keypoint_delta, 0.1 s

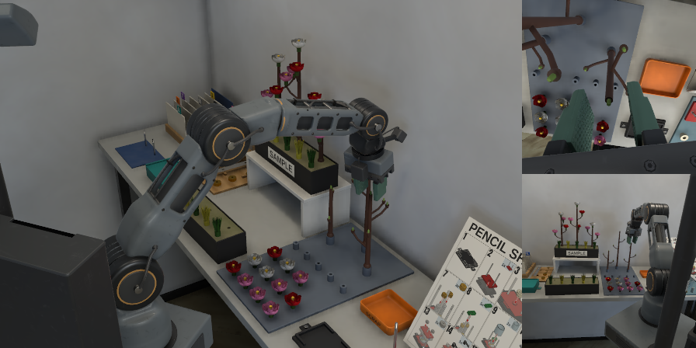R 221 770 1320, 12 99 13, 76 0 -65, 36. Camera 1816, -2 48 88, 100 3 0

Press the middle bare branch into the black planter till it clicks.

R502525502
